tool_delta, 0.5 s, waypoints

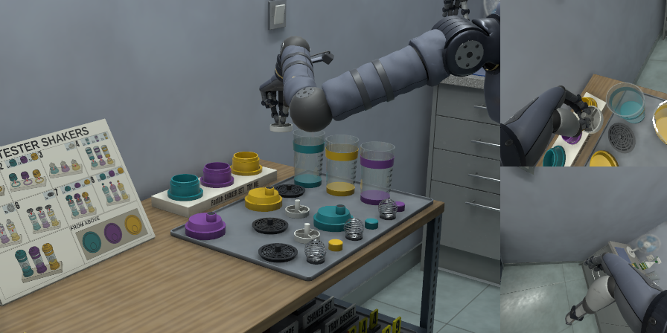R 569 289 2205, 0 100 0, -22 0 98, 96, tips 15 -12 123, 21 106 124, 4 106 125, -13 107 122, -28 104 102. L 82 533 2022, 0 100 -1, 39 -1 -92, 3, tips 15 -40 124, 24 -58 125, 6 -57 125, -10 -43 56, -22 -42 51. Base. Camera 738, 0 31 95, 100 0 0

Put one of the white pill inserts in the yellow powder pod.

R500500500500500500500 L446381571501501501497t502483493i498510496m500508496r500500500l500500500 B500500500
